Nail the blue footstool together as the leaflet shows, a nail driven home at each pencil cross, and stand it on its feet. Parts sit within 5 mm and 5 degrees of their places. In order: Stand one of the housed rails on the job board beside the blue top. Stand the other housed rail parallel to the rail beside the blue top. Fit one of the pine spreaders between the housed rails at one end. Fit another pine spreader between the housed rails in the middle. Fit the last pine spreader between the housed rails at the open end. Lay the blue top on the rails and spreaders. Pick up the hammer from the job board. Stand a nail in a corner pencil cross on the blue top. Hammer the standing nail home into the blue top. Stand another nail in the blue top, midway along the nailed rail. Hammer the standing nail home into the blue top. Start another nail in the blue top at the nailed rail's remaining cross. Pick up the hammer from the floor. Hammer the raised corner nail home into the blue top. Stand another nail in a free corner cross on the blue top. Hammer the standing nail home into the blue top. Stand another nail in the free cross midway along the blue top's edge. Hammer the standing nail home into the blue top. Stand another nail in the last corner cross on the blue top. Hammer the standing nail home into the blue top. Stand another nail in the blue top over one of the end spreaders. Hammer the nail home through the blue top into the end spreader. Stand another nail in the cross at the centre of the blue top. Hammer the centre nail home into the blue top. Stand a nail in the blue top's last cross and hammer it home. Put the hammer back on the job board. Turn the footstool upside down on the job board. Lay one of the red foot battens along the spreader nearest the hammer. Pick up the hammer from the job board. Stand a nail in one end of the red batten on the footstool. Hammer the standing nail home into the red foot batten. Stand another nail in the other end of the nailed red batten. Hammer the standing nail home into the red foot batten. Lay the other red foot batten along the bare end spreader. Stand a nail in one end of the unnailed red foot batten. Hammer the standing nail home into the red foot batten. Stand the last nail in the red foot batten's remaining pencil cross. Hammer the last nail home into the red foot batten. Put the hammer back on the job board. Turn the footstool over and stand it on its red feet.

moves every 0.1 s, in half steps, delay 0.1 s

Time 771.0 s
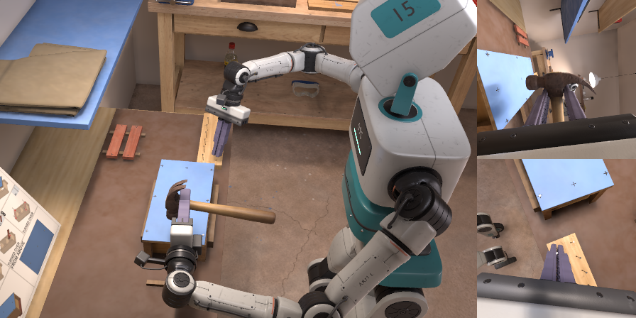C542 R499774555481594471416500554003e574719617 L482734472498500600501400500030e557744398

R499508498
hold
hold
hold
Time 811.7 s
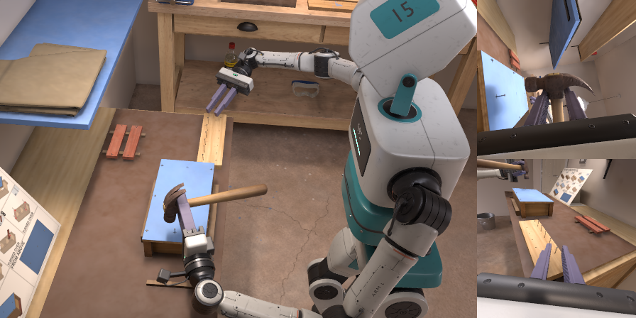C542 R495770609449535421416500554024e589725622 L479725472473476593512403478032e571756398

L490634516483500459500
L480730523467498431500
L497548503494500487500e505500496
L515358483518500549500e494498506
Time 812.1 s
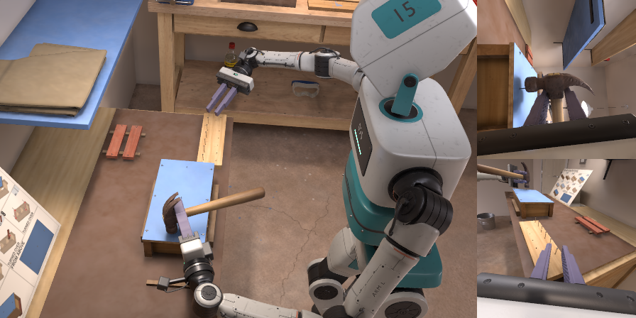C542 R495769609449535421416500554024e589725622 L478745474469492595491401489032e572756397

L512330479528500550500e489502512
L509438495507500517500
L490634516481500460500
L480732523467500431500
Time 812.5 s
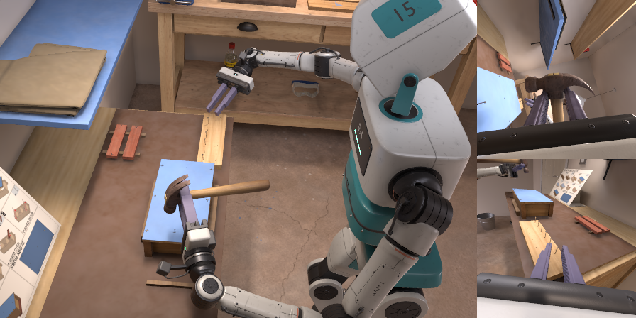C542 R495770609449535421416500554024e589725622 L478736473470485594500401484032e572756398

L497548503496500487500e505500496
L515356483519498546500e497500503
L512330479526500550500
L511438494507500517500
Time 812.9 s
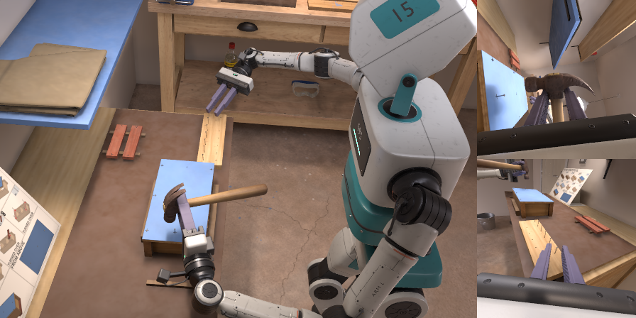C542 R495770609450535421416500554024e589725622 L479725472473476593511403478032e571756398

L492634515482500462500
L480732523467500431500e509498489
L495548504496500487500e503498495
L516356484519498546500
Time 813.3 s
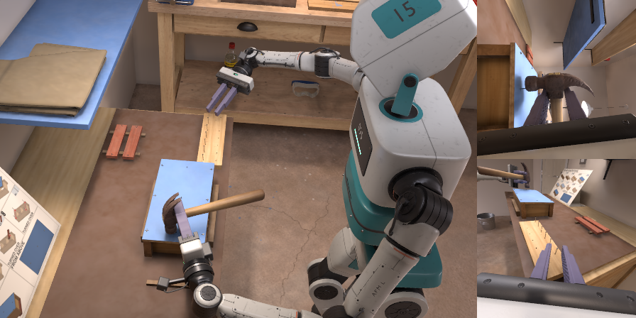C542 R495769609449535421416500554024e589725622 L478745474469491595491401488032e572755397

L512328479526500550500
L508438493505502517500
L490634514482500462500
L480732523469498430500e513500488
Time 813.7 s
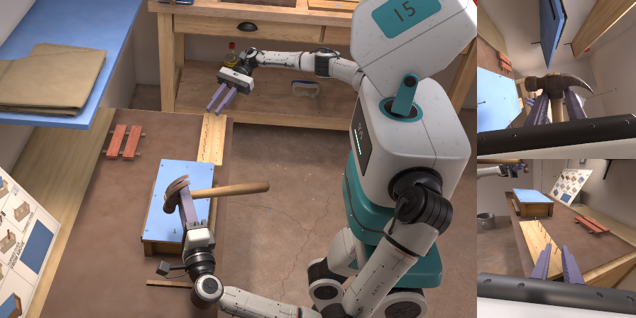C542 R495770609449535421416500554024e589725622 L478736473470485594500401484032e572756398

L499548504496500487500e506500494
L516364484512500544500e496496499
L512380486501500535500e495484478
L514504498465500496500
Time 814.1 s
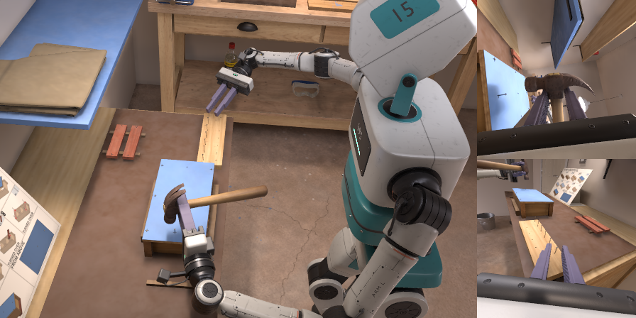C542 R495770609449535421416500554024e589725622 L479729472471485595507401486032e571754395

L509556501470498484500
L500520500
L500500500498500501500
hold
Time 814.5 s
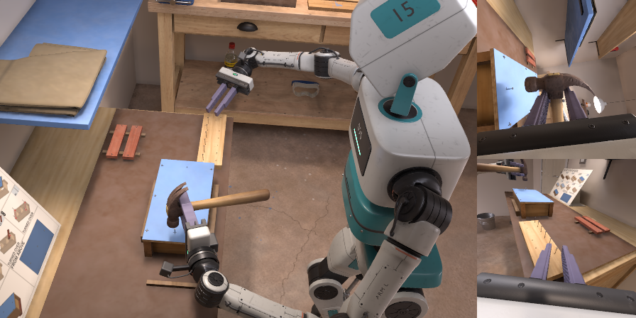C542 R495770609449535421416500554024e589725622 L480737473470500595500400500032e572751390

L500488500505500503500
L499444498528502514500
L498408492546504525500
L498430492534502521500
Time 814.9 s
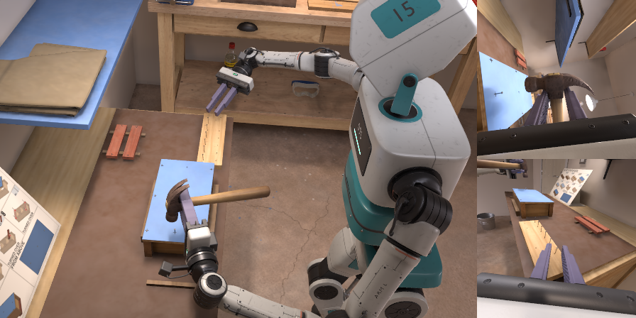C542 R495770609449535421416500554024e589725622 L480727472472480594510402482032e571755397

L498498501511500501500
L488642516482500455500
L483732524465500429500e509496482
L497550503494500487500e503498491
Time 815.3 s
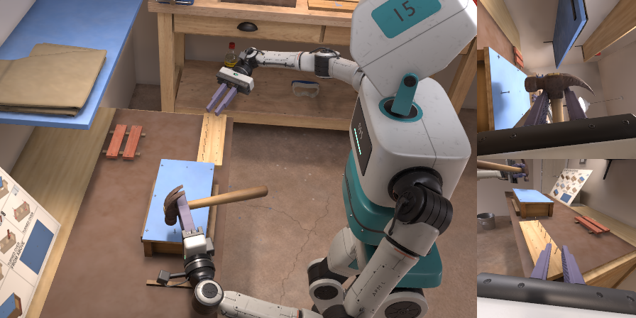C542 R495770609449535421416500554024e589725622 L477745474469489595489402485032e572756398

L514358485517498547500e495498504
L513330481526500550500
L511438494507502515500
L490636514481500460500
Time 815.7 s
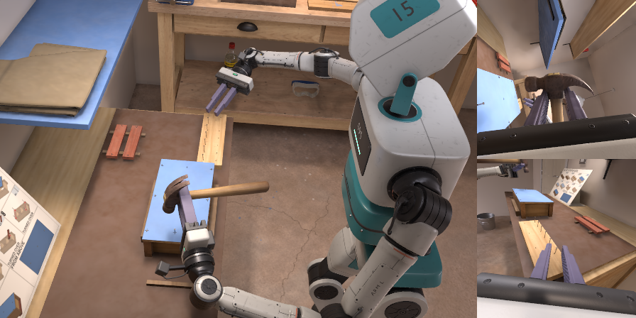C542 R495770609449535421416500554024e589725622 L480725472473476593511403478032e571755398

L478732524467500431500
L497548503496500487500e505502494
L518356484517498547500e496500501
L513330481526498550500e491502511
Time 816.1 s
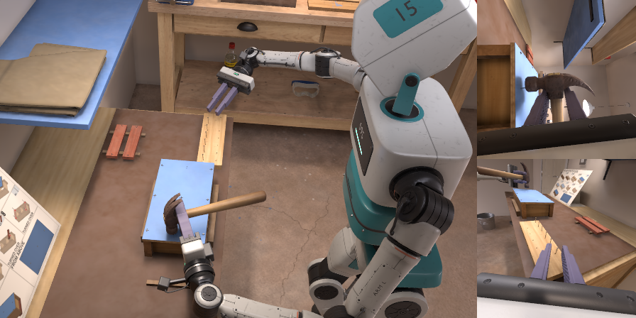C542 R495770609449535421416500554024e589725622 L478734473471481594503402481032e572756398

L509438495507500517500
L490634516482500462500
L480730523467500431500
L497548503496500487500e503500495
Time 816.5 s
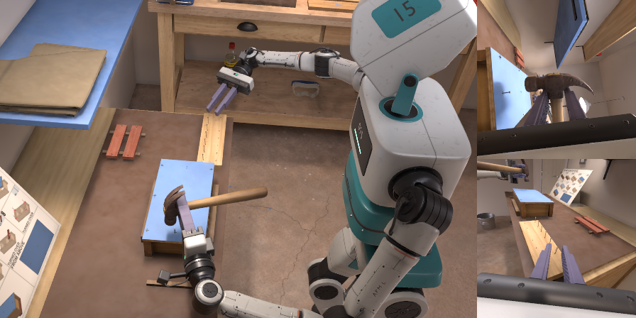C542 R495770609449535421416500554024e589725622 L477746474469490595488402486032e572756398

L518356484517500547500
L515328481526500550500
L508436493507500517500
L490634514483500459500
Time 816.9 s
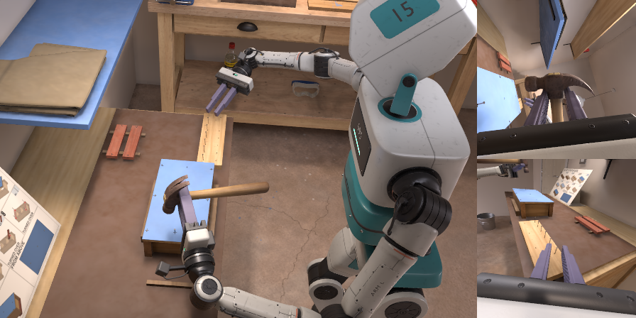C542 R495770609449535421416500554024e589725622 L479726472473476593510403478032e571756398

L480732523467500431500e508496487
L497548503494500487500e505498494
L515356483518498549500e495500506
L513328481526500550500
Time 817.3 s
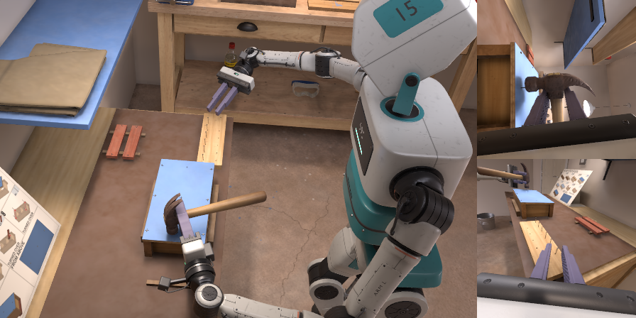C542 R495770609449535421416500554024e589725622 L478734473470481594503402481032e572756398

L511438494507502517500
L492632513483500461500
L480732523467500431500e509500489
L497548503493500485500e505500494
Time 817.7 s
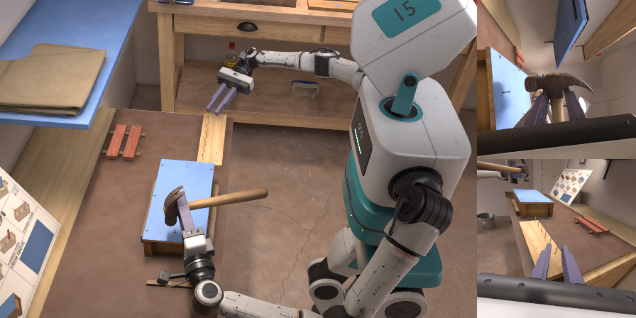C542 R495770609449535421416500554024e589725622 L477746474470490595488402486032e572756397

L515356483517498547500e497500503
L513328481526498550500
L509438495507500517500
L490632516483500461500
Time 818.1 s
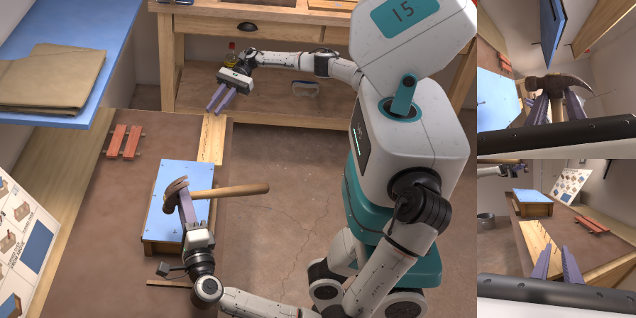C542 R495770609449535421416500554024e589725622 L479726472472476593510403478032e571756398

L480732523468500432500e507498489
L497548503494500487500e503498495
L515356481517498547500e495498504
L512330479526500550500
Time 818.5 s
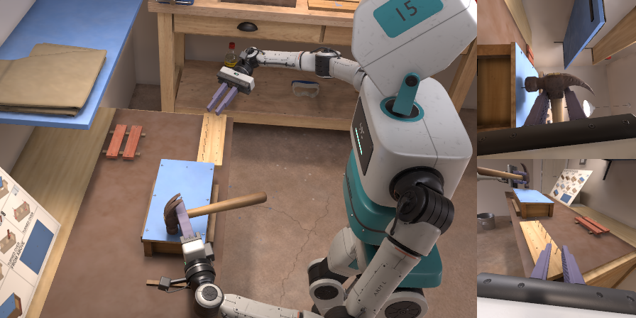C542 R495770609449535421416500554024e589725622 L478734473470481594503402481032e572756398

L508438493507502515500
L490632516483500459500
L480730523468500432500
L499548504494500487500e505502494
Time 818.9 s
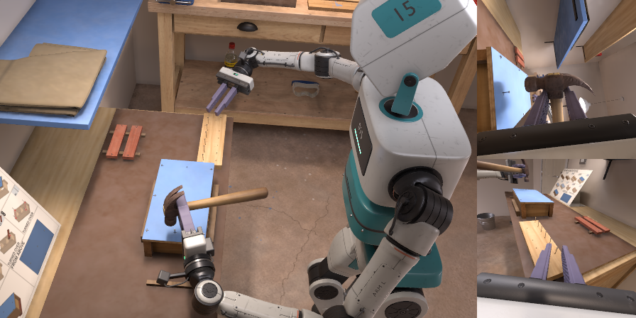C542 R495770609449535421416500554024e589725622 L477746474469490595488402486032e572756398

L515354483517498547500e496500499
L512328479526500550500e490502509
L508438493507502517500e492494502
L492632515483500461500e512502492
